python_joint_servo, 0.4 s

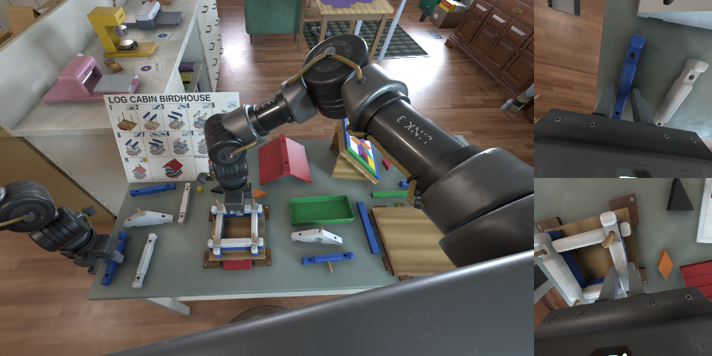R joints 91 -4 -120 90 -60 1 -76, 466 -3 78, 0 -1 -100, 98 -18 0, 17. L joints 84 52 -124 109 -54 -15 -47, 411 377 23, -1 0 -100, -18 -98 0, 30. Torso joints 785. Base. Head -12 54. Camera 123 -15 692, 58 -12 -81, -21 -98 0
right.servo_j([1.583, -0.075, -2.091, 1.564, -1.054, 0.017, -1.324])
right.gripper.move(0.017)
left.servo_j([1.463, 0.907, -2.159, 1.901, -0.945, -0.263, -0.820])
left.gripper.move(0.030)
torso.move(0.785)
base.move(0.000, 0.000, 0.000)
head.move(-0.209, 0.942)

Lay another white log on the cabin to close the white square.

right.servo_j([1.574, -0.069, -2.095, 1.562, -1.043, 0.007, -1.333])
right.gripper.move(0.009)
left.servo_j([1.451, 0.907, -2.159, 1.894, -0.931, -0.275, -0.827])
